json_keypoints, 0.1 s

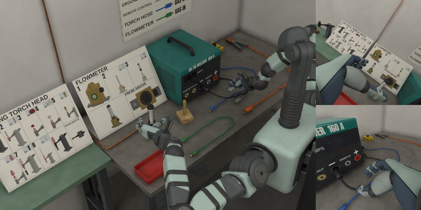R 492 -355 102, 69 37 -62, 36 -92 -16, 31, tips 13 17 105, 20 61 105, 5 61 105, -8 34 56. L 491 201 296, 51 -83 -23, -83 -54 12, 81, tips 13 10 103, 18 -89 104, 3 -89 105, -11 -90 102. Base. Camera -298 1012 1322, 52 -56 -65, -76 -65 -6
{"right": {"points": [409.7, -399.9, 176.7, 483.3, -331.3, 106.4, 501.6, -378.6, 98.2], "thumb": [12.6, 17.1, 104.6], "index": [20.0, 61.1, 105.2], "middle": [5.5, 61.2, 105.1], "ring": [-8.4, 33.8, 55.7]}, "left": {"points": [429.9, 301.1, 323.6, 448.8, 174.2, 302.2, 532.5, 228.7, 289.6], "thumb": [12.6, 10.3, 103.3], "index": [17.8, -89.0, 104.3], "middle": [3.4, -89.5, 105.3], "ring": [-10.6, -90.1, 102.1]}, "base": [0.0, 0.0, 0.000]}

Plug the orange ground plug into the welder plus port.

{"right": {"points": [399.2, -418.3, 174.2, 462.1, -342.0, 101.4, 487.6, -386.1, 95.4], "thumb": [12.7, 17.2, 104.6], "ring": [-8.1, 33.7, 56.4]}, "left": {"points": [429.6, 300.1, 323.9, 448.6, 173.2, 302.3, 532.2, 227.8, 289.8]}, "base": [-0.1, 0.1, 0.000]}
